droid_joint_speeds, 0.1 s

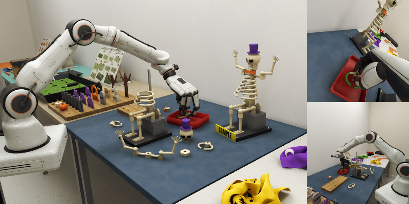R joints -24 45 75 -62 66 77, 759 184 46, -1 -1 -100, 67 -74 0, 15, tips 21 49 176, 33 85 177, 9 85 178, -15 61 80, -31 59 72. Torso joints 442. Camera 414 -1126 542, 13 94 -30, 98 -16 -7

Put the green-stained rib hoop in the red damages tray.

[0.00, 0.06, 0.01, -0.01, -0.06, 0.08, 1.00, 0.000, 0.000, 0.000, 0.000, 0.000, 0.000, 0.000, 0.000, 0.000, 0.000, 0.000, 0.000, 0.000, 0.000, 0.000, 0.000]
